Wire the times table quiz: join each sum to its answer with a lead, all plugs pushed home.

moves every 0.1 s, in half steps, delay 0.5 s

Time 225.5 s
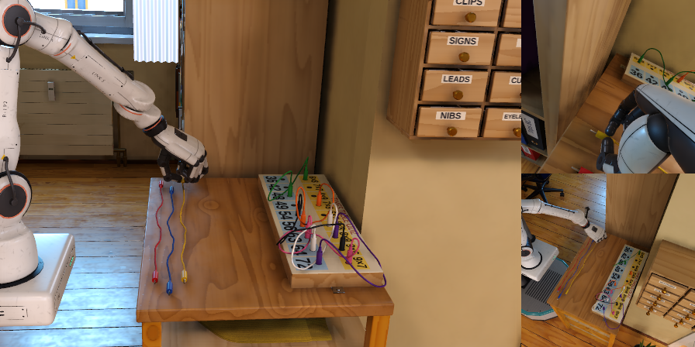C520 R452658654493598520599505512000t525553654i526579656m509564589r486561579l469559572e375540561

R557424471471478491500
R559434470468474488500
R565448465463472484500
R568464460461472482500
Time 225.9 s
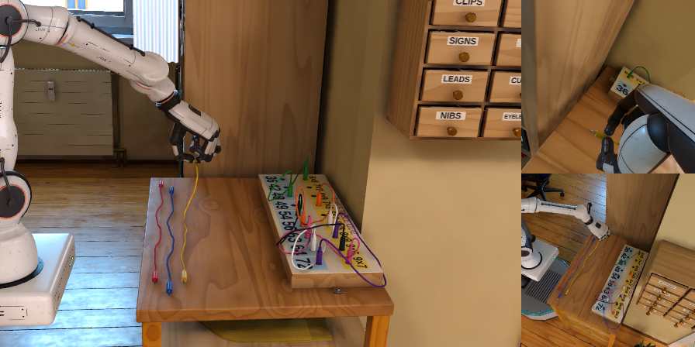C520 R462640649493599509598505519000t525554654i528579657m509564589r486561579l469559572e373539557

R571480458464472480500
R573492457465470476500
R576500454467470475500
R574502453471474476500
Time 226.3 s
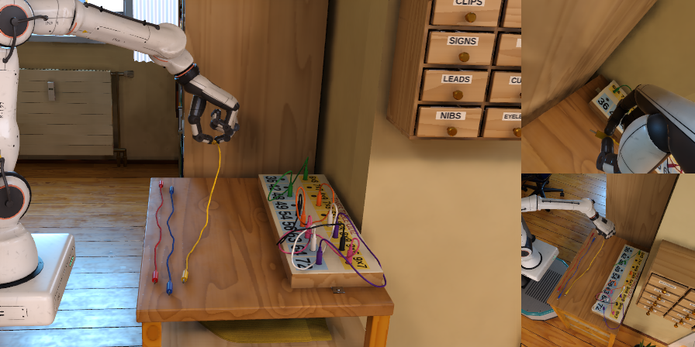C520 R475625642501599487594503535000t525554654i528579657m509564589r486561579l469559572e376539559

R579504450473476476500
R579504450477478477500
R582504447483480479500
R582504445486484482500
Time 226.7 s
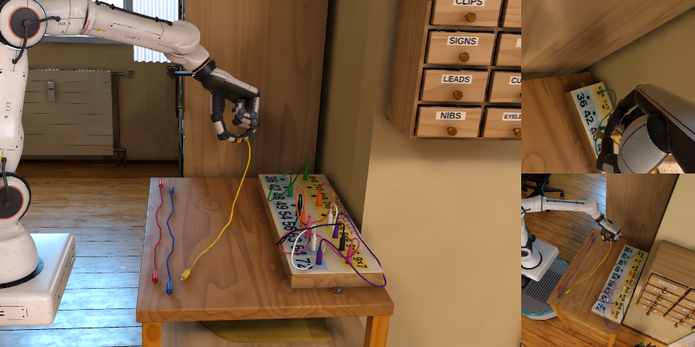C520 R493621632521591463584502554000t525554654i528579657m509564589r486561579l469559572e380541563

R582514447489488487500
R577530450493490488500
R558558459t502513494
R536580472
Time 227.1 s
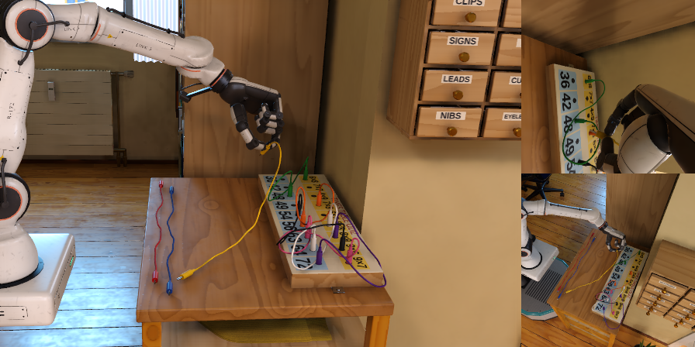C520 R514621619544576452573501569000t525554654i528579657m509564589r486561579l469559572e385542564

R519590484
R506584491
R501562498
R498542499
